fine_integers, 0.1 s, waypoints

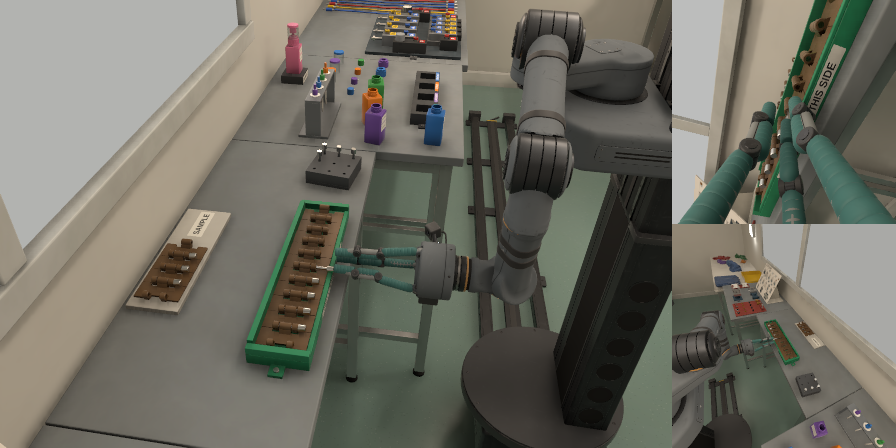R 514 338 43, 100 1 0, 1 -87 -50, 19. Base. Camera 381 1144 721, 14 -79 -59, -98 -18 0
51393,33839,4292,-19241,4969,-19226,1926,0,0,0

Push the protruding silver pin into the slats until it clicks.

53276,33660,4188,-19274,5051,-19289,1951,-2,47,-1
